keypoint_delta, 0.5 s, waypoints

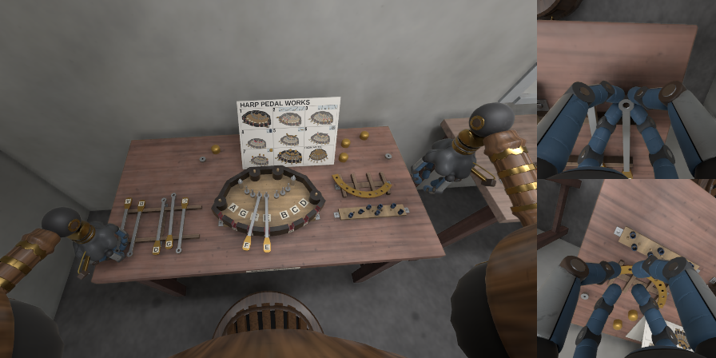R 536 712 433, 1 100 0, -97 0 23, 28, tips 0 -24 179, 24 0 179, 0 24 179, -24 0 179. L -555 908 252, 0 100 0, -63 0 -77, 14, tips 0 16 177, 17 -1 177, 1 -17 177, -17 0 177. Base. Head -4 58. Camera 934, 0 85 53, 100 0 0

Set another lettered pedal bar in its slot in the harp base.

R500500500504500499495500501t500500500i500500500m500501500r500500500 L500476501509501511491501489t500484490i475501484m498525484r525499484 B500500500
